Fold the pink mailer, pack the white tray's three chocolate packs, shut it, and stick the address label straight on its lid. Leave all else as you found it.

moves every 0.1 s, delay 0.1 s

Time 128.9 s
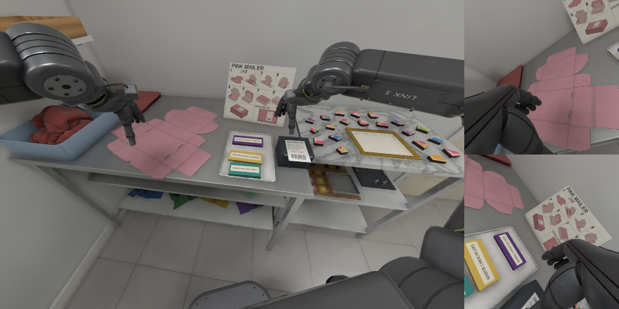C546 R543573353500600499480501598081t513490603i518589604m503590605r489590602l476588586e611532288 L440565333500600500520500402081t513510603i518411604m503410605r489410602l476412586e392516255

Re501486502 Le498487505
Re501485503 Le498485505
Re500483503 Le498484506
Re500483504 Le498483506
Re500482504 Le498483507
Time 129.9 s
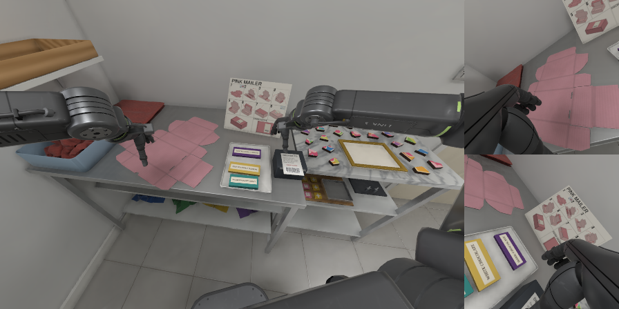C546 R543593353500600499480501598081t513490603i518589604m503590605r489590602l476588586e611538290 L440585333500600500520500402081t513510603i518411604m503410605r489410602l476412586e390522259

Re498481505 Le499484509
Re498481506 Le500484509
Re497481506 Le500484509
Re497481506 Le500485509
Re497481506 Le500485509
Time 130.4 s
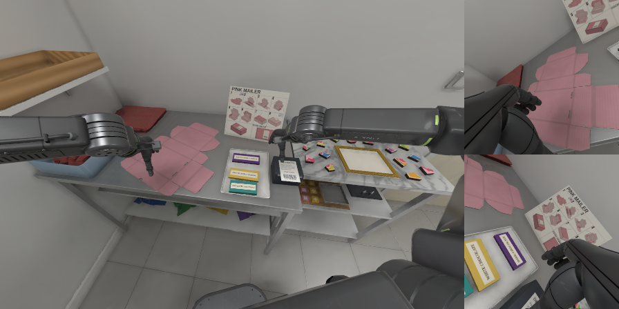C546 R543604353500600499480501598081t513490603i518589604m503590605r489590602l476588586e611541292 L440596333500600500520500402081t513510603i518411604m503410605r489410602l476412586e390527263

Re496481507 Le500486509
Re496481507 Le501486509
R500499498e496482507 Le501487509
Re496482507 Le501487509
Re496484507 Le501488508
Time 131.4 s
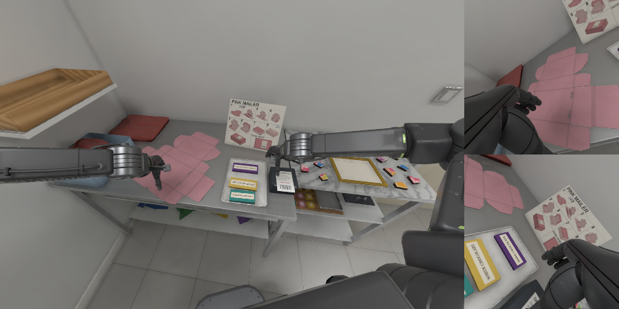C546 R543622353500600499480501598081t513490603i518589604m503590605r489590602l476588586e608547295 L440614333500600500520500402081t513510603i518411604m503410605r489410602l476412586e390535268

hold
hold
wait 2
L502500499500502500500
L506502501499505500500e501506504
L513505505498510500500e500515507
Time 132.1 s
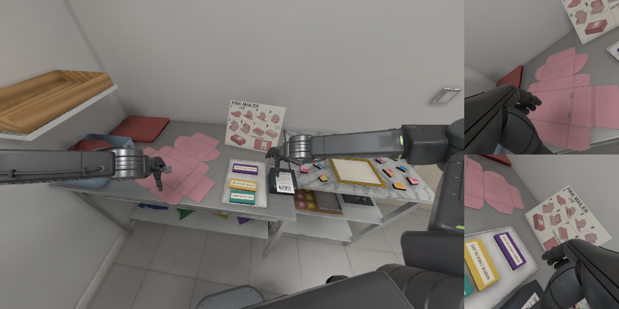C546 R543623353500600499480501598081t513490603i518589604m503590605r489590602l476588586e608548296 L440615333500600499519499402081t513510603i518411604m503410605r489410602l476412586e390537269

L520507508496516500500e501523510
L527510512496522499500e501533512
L531512515496528499500e501540512
L534513518498532497500e504548513
Re499500501 L533513520501534495500e504555510
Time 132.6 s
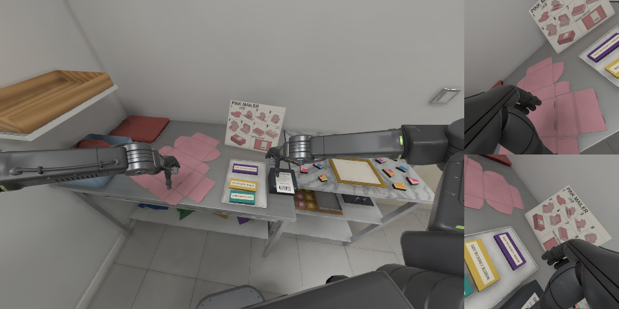C546 R543623353500600499480501598081t513490603i518589604m503590605r489590602l476588586e608548296 L451619338499600494488493401081t513510603i518411604m503410605r489410602l476412586e391549273

L529514523504534493500e504560505
L521515525508533492500e505565500
L510518527512530492500e507570494
L497523527515526492500e507570487
L483528526517521493500e508568480
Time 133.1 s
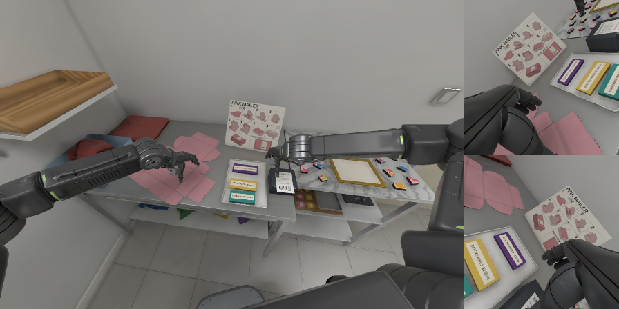C546 R543623353500600499480501598081t513490603i518589604m503590605r489590602l476588586e608548296 L460626349507600502445505416081t513510603i518411604m503410605r489410602l476412586e393575273

L469534523519515494500e508563475
L459539518519510497500e508558471
L451543511518505499500e508552469
L448545504516502502500e508545469
L449543498513499504500e507536471
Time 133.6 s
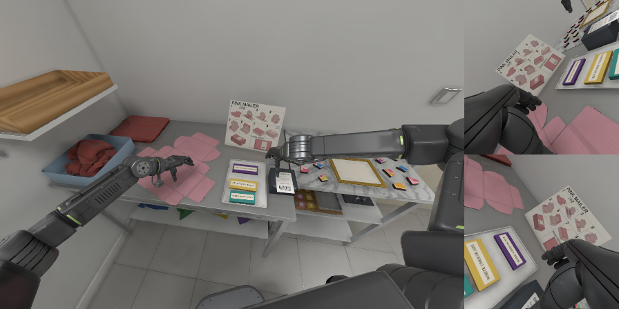C546 R543623353500600499480501598081t513490603i518589604m503590605r489590602l476588586e608548295 L445641357514596523434527430081t513510603i518411604m503410605r489410602l476412586e396597262

L454539495511498505500e507528475
L464530493508497504500e505520481
L476520494505498503500e504513488
L487510496
hold
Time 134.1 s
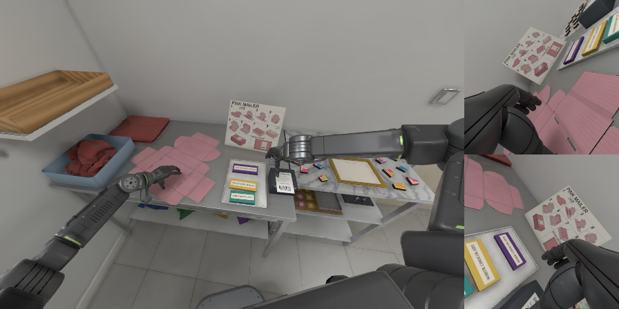C546 R543623353500600499480501598081t513490603i518589604m503590605r489590602l476588586e608548296 L431652356509594534434531431081t513510603i518411604m503410605r489410602l476412586e398606255

L499501499
hold
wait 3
L500498498
hold
hold
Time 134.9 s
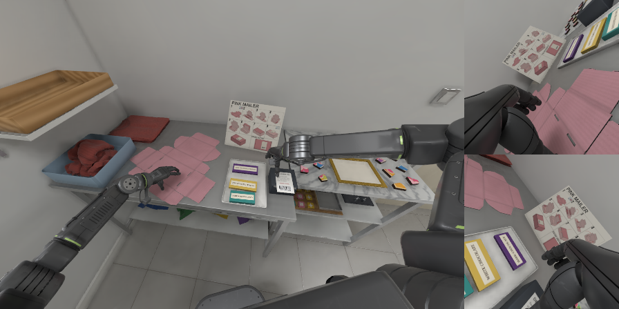C546 R543623353500600499480501598081t513490603i518589604m503590605r489590602l476588586e608548296 L431652356509594534434531431081t513510603i518411604m503410605r489410602l476412586e398606254

L500499498
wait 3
R499500498
R495501497499501503500
R487504495496502506500
R477507493492505512500e491508510
R465510489488508517500e489513513
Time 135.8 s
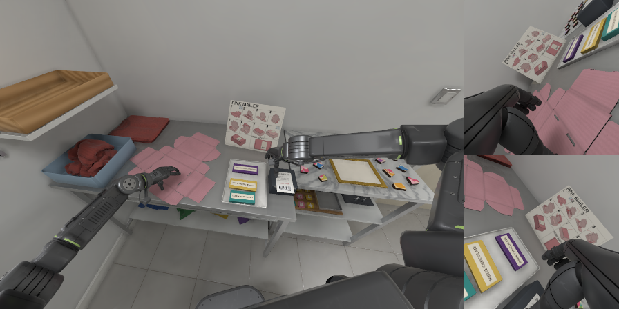C546 R540624352496600497481502598081t513490603i518589604m503590605r489590602l476588586e607548297 L431652356509594534434531431081t513510603i518411604m503410605r489410602l476412586e398606254

R453512485483511524500e487518515
R442513480478514529500e484525517
R432513475473518535500e481530518 Le501500501
R422510471467522539500e478538518
R416504469460527543500e476545516
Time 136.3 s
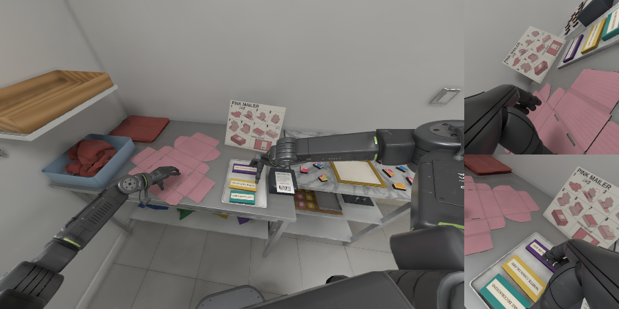C546 R518628345459588475494525597081t513490603i518589604m503590605r489590602l476588586e601558304 L431652356509594534434531431081t513510603i518411604m503410605r489410602l476412586e398605254

R413498470452531546500e474555512
R414491473444535549500e474562506
R420485480437539550500e473568499
R430481491430543551500e474573489
R445481504423546551500e475576479
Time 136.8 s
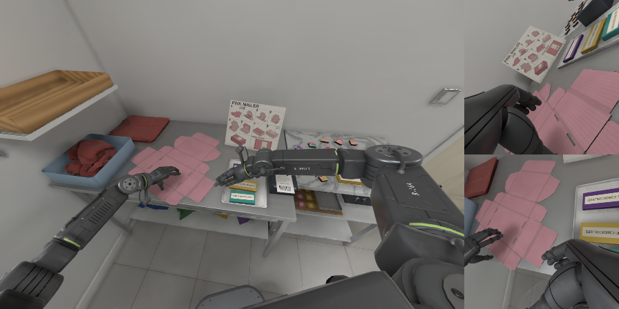C546 R482624334407517469496582556081t513490603i518589604m503590605r489590602l476588586e590582306 L431652356509594534434531431081t513510603i518411604m503410605r489410602l476412586e398605254

R464486518417548552500e476578468
R484490530413549556500e478577457
R506490540410552562500 L501499499
R528494546411555567500
R546505544413556567500e479560436
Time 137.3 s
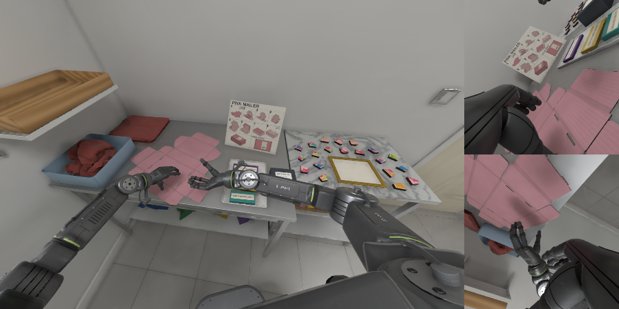C546 R471616347430457557434570472081t513490603i518589604m503590605r489590602l476588586e582611291 L431652356509594534434531431081t513510603i518411604m503410605r489410602l476412586e398606254

R557522534415554564500e476553434
R559539517418549559500e475544435
R554552499422544554500e474536438
R546558482428538548500e474529442
R536556470435532541500e475522447
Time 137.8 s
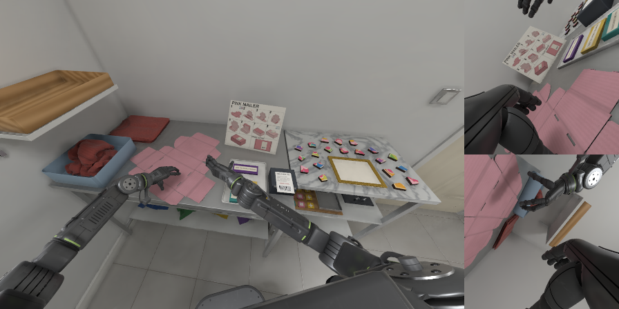C546 R494630359504534594405473514081t513490603i518589604m503590605r489590602l476588586e573628267 L431653356509594534434531431081t513510603i518411604m503410605r489410602l476412586e398606254

R527550463443526535500e478517453
R519541461452521529500e481511460
R514532464461516523500e485508468
R509522470471512516500
R505513480482507510500
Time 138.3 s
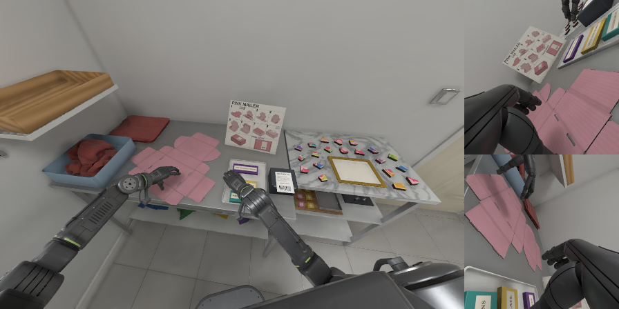C546 R504650343498589545434465566081t513490603i518589604m503590605r489590602l476588586e566633251 L431652356509594534434531431081t513510603i518411604m503410605r489410602l476412586e398606255

R503506489491504505500
hold
hold
hold
hold
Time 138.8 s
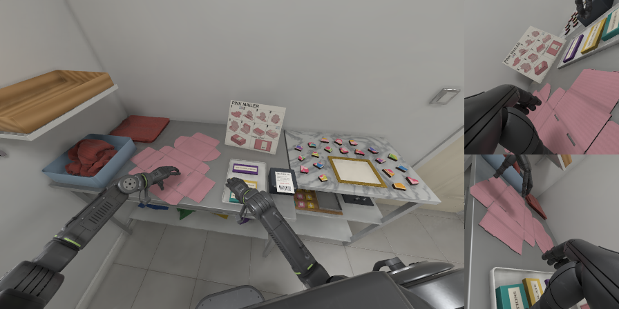C546 R504653339494594535440469574081t513490603i518589604m503590605r489590602l476588586e565633249 L431652356509594534434531431081t513510603i518411604m503410605r489410602l476412586e398606255

hold
hold
R501499498
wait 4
B500502499
B502508496
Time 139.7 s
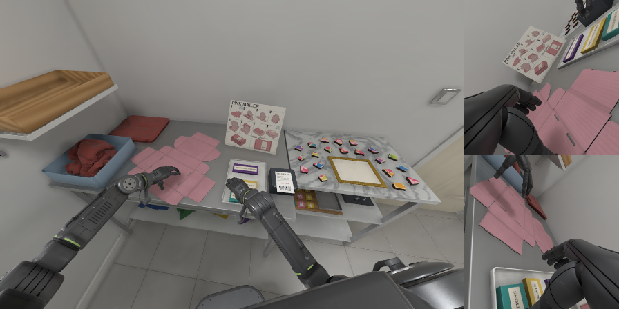C546 R504652339494594535440469573081t513490603i518589604m503590605r489590602l476588586e565633249 L431652356509594534434531431081t513510603i518411604m503410605r489410602l476412586e398606255

B504516492
B505526488
B507534484
B509542480
B511549476
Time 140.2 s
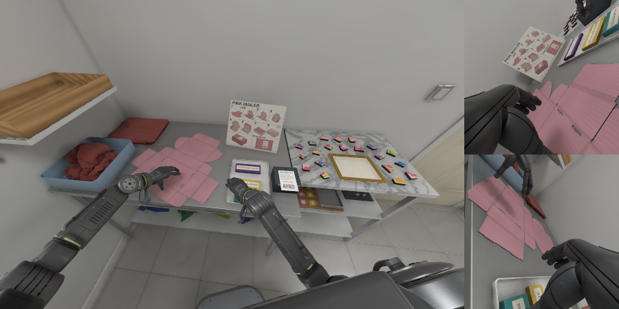C546 R504652339494594535440469573081t513490603i518589604m503590605r489590602l476588586e565633249 L430652356509594534434531431081t513510603i518411604m503410605r489410602l476412586e397606255

B512555473
B514560471
B515564469
B515567467
B515568467
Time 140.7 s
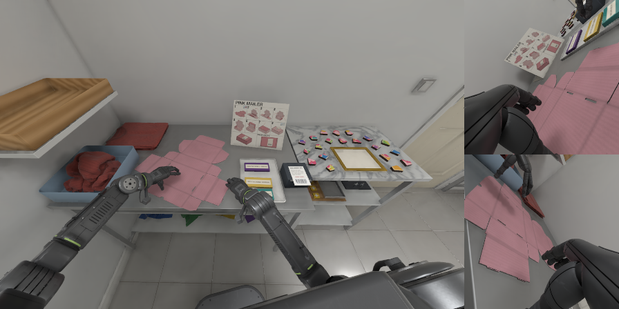C546 R504652339494594535440469573081t513490603i518589604m503590605r489590602l476588586e565633249 L431652356509594534434531431081t513510603i518411604m503410605r489410602l476412586e398606255

B515568467
B515567467
B515565468
B514562470
B513557473
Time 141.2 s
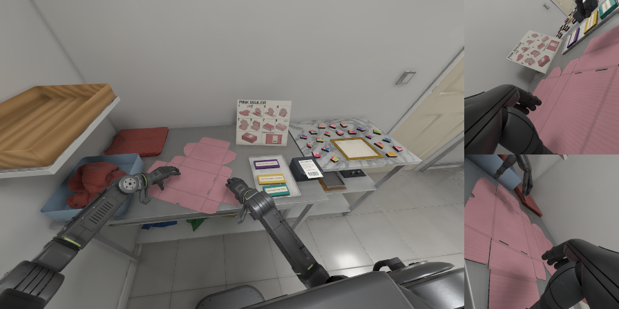C546 R505652339494594535440469573081t513490603i518589604m503590605r489590602l476588586e566633249 L431653356509594534434531431081t513510603i518411604m503410605r489410602l476412586e399606255

B511551475
B510544478
B508537482
B506529486
B504520490
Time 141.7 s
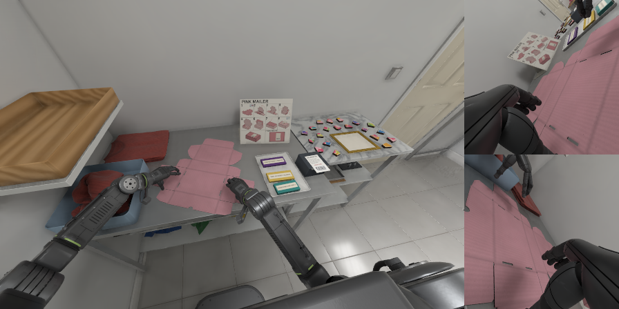C546 R505652339494594535440469573081t513490603i518589604m503590605r489590602l476588586e567633249 L431653356509594534434531431081t513510603i518411604m503410605r489410602l476412586e399606255

B502511495
hold
hold
hold
hold
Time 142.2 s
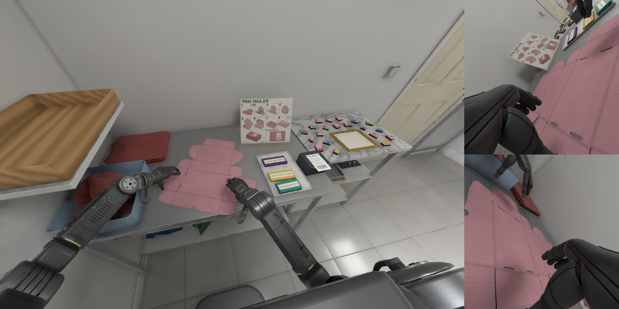C546 R505652339494594535440469573081t513490603i518589604m503590605r489590602l476588586e565633249 L431652356509594534434531431081t513510603i518411604m503410605r489410602l476412586e398606255

hold
R500502499t500502501i500498501m500497500r500497500l500498501 L499501499t500498501i500502501m500503500r500503500l500502501
R501505499t500508501i500492501m500492500r500492500l500494503 L500502499t500492501i500508501m500508500r500508500l500506503
R502508499t500511501i500488501m500488500r500488500l500492504 L501503499t500489501i500512501m500512500r500512500l500508504
R501508500t500512500i500488500m500488500r500488500 L500503499t500488500i500512500m500512500r500512500
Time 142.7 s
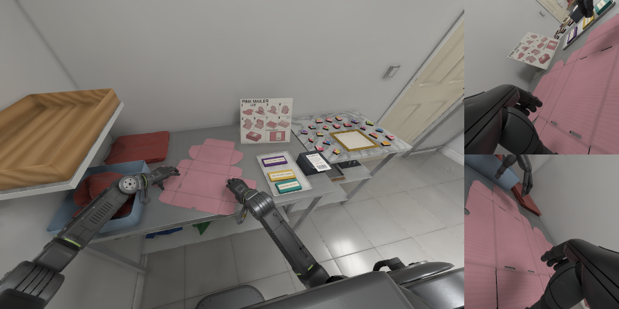C546 R505654339494594535440469574072t513497605i518581606m503582605r490582602l476583588e566633248 L431653356509594534434531431072t513503605i518419606m503418605r490418602l476417588e398606255

R501508500t500512500i500489500m500488500r500488500l501494503 L500503499t500488500i500511500m500512500r500512500l501506503
R500509499t500512500i500489500m500488500r500488500l501491502 L499504499t500488500i500511500m500512500r500512500l501509502
R501509499t500503500i500497500m500495500r500494500l500491502 L500504499t500497500i500503500m500505500r500506500l500509502
R501509499t500510500i500496500r500495500l500491501 L500504499t500490500i500504500r500505500l500509501
R501508499t500502500m500498500r500498500l500499500 L500503499t500499500m500502500r500502500l500501500
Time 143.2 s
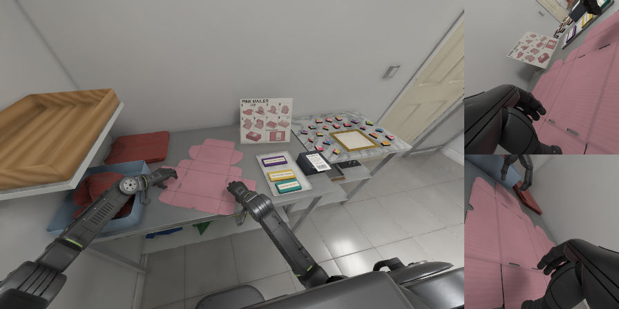C546 R505658339494594535440469573046t513510605i518569605m503569605r490568602l477570592e566633248 L430655356509594534434531431046t513490605i518431605m503431605r490432602l477430592e399607255

R501508499t500504500i500495500m500495500r500496500l500496500 L499503498t500496500i500505500m500505500r500504500l500504500
R501508500t500502500 L499503498t500501500i500501500m500502500
R501509500t500511498i500494499m500498499 L499504498t501487498i500507499m500502499
R501509500t500501500i500499500m500499500 L499504499t500499500i500502500m500502500
R501508499 L500504499t500493499i500505499m500503500
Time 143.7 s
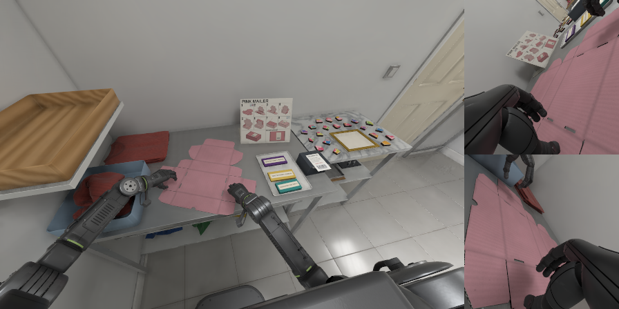C546 R505661339494594535440469573031t513519604i518562605m503564605r490564602l477566592e566633247 L430657356509594534434531431032t513481604i518438605m503435605r490436602l477434592e400607254

R501508499 L500504499t499504500i500498500m500501500
R501509499 L499504499
R501509500 L499504499
R501511500 L499504499
R501515500 L500504499
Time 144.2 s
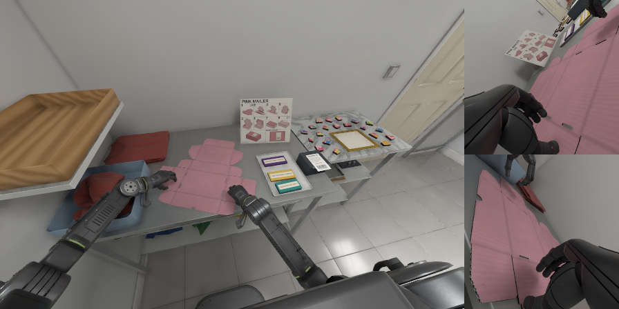C546 R505665340494594535440469574036t513515605i518564605m503564605r490564602l477566592e566633247 L429659356509594534434531431035t512484604i518436605m503436605r490436602l477434592e400608255

R501518502 L500503499
R503514506500499500500 L500503499
R505508511500498500500 L500503499
R510504518500495500500 L500504499
R514503526500492500500 L500504499
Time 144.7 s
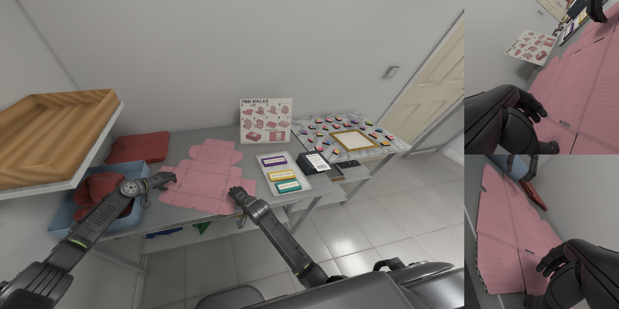C545 R506669342494594535439469573035t513517604i518564605m503564605r490564602l477566592e566633249 L429660356509594534434531431036t512484604i518436605m503436605r490436602l477434592e401608255

R517503532500490500500 L499505500
R518503534500489500500t498496501 L499505500
R518502535500488500500 L499504500
R517502534500488500500t497494501 L500503499
R516502535500488500500t497493501 L500503499
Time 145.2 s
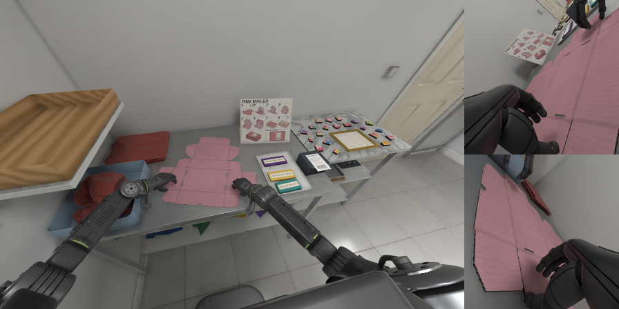C546 R511670356489594533428469562032t514519604i518564605m503564605r490564602l477566592e579625269 L428662356509594534434531431036t512484604i518436605m503436605r490436602l477434592e402609255

R515503535500489501500t497492501 L500504500
R514503536500489501500t497491501 L499504500
R514503534500490500500 L499504500
R512502523500493500500t496491500 L499504500
R509500509t496490500 L500505500
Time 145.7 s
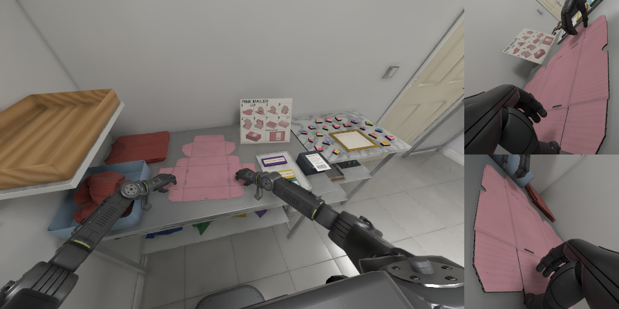C545 R516669369484594531420470551034t514518604i518564605m503564605r490564602l477566592e584613288 L427664356509594534434531431036t512484604i518436605m503436605r490436602l477434592e403610256

R507493497t496490500 L500505499
R506487492 L500504498
R504486492t499493500
Rt501502500 L500500498
Rt502506500
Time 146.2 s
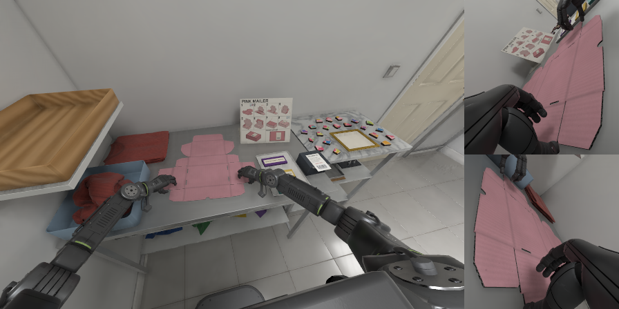C546 R518666367483594531419469550043t510508604i518564605m503564605r490564602l477566592e587612286 L427666355509594534434531431036t512484604i518436605m503436605r490436602l477434592e403610255

Rt503506500
R500499499t502504500
hold
R499501497 L499501500
R496505494501502500500 L496505502500502500500
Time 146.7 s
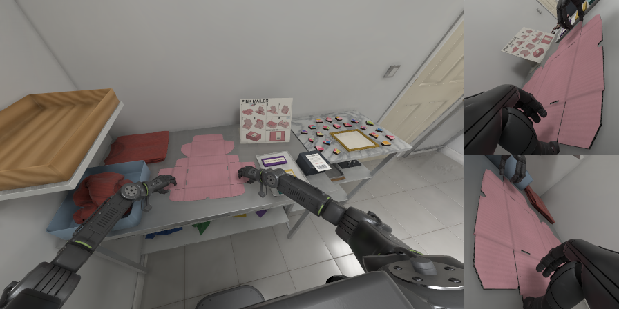C546 R518666367483594531419469550037t512514604i518564605m503564605r490564602l477566592e587612286 L427666355509594534434531431036t512484604i518436605m503436605r490436602l477434592e403611255

R494510493501503500500 L496510503500503500500
R494513494 L498513502
R492513496 L504512501
R489508496 L510507500
R486505496 L514505500t501501501
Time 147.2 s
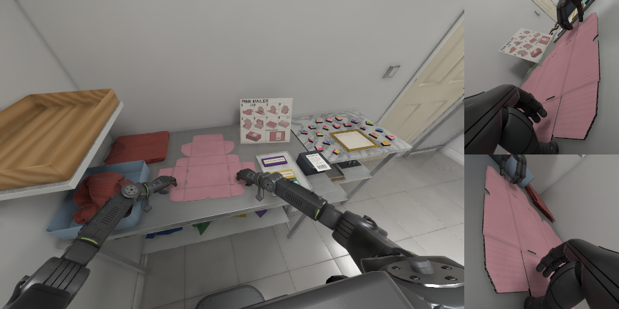C546 R516669366484593532421469552036t511515604i518564605m503564605r490564602l477566592e585614284 L426670356510594534432531433035t511484604i518436605m503436605r490436602l477434592e406612258

R486504498 L513504502
R490502499t505499501 L510502502t505502501
R494499499t506499501 L506499501t506502501
R498498495t508499501 L505498494t507501501
R503498487500499501500 L507498483500499499500t508501501
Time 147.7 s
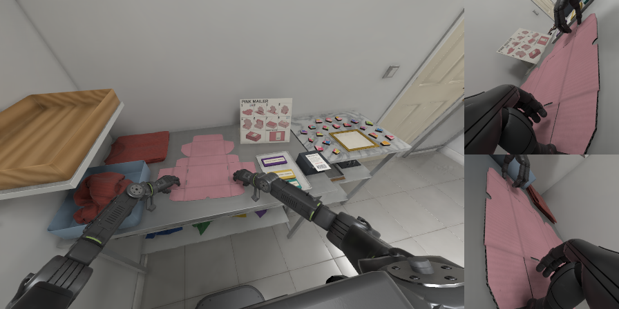C546 R512669365485594532420469552037t508514604i518564605m503564605r490564602l477566592e582616284 L430669357509594533432530433037t509486604i518436605m503436605r490436602l477434592e407612258

R506499479500498501500t509500501 L509499472500498499500t509500501
R508499473500497501500t508501501 L512500465501497499500e480500469
R508499472500496501500t508502500 L513500464501497499500t508498500e481498470
R508500473 L513500464500497499500t507496500e483497471
R508501474499497500500t506504500 L513501465500497499500
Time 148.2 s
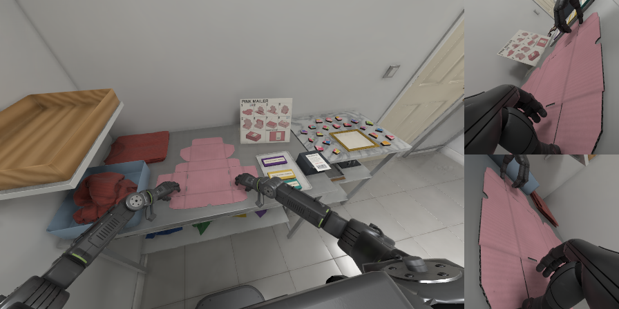C546 R515669356483593531419469549040t513512605i518564605m503564605r490564602l477566592e589616279 L433669345507594534435531431040t512489605i518436605m503436605r490436602l477434592e399611247

R508501473499497500500t506505500 L513501464500497499500t507494500
R509500473500497500500t506506500 L514501464500497499500t507494500
R508500472500497501500t506506499 L514500464500497499500t507493499
R508500473500497501500t506507499 L514501464500497499500
R508500473499497501500 L514500465500497499500t507493499
